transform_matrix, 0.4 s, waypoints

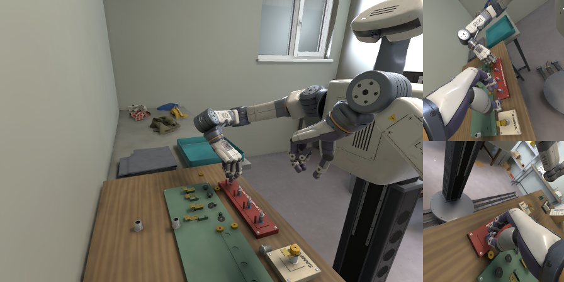R 430 -204 57, 0 0 -100, -52 85 0, 7, tips 15 35 124, 23 58 126, 7 56 125, -10 40 63, -21 39 57. L 361 81 212, 0 0 -100, -23 97 0, 25, tips 15 -27 124, 24 -67 125, 6 -67 125, -10 -40 66, -21 -39 59. Base. Camera 740 439 457, -32 -88 -35, -94 34 0
right matrix: -0.853 -0.523 0.000 0.430 -0.523 0.853 0.003 -0.204 -0.002 0.002 -1.000 0.057; gripper: 0.007; thumb: 0.015 0.035 0.124; index: 0.023 0.058 0.126; middle: 0.007 0.056 0.125; ring: -0.010 0.040 0.063; little: -0.021 0.039 0.057
left matrix: -0.974 -0.227 0.003 0.361 -0.227 0.974 0.003 0.081 -0.003 0.002 -1.000 0.212; gripper: 0.025; thumb: 0.015 -0.027 0.124; index: 0.024 -0.067 0.125; middle: 0.006 -0.067 0.125; ring: -0.010 -0.040 0.066; little: -0.021 -0.039 0.059
base: 0.000 0.000 0.000

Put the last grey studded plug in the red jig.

right matrix: -0.855 -0.518 -0.018 0.430 -0.518 0.855 -0.005 -0.203 0.018 0.005 -1.000 0.055; gripper: 0.000; thumb: 0.015 0.038 0.124; index: 0.023 0.056 0.125; middle: 0.007 0.055 0.125
left matrix: -0.974 -0.227 0.003 0.360 -0.227 0.974 0.003 0.081 -0.004 0.002 -1.000 0.212; ring: -0.010 -0.041 0.065
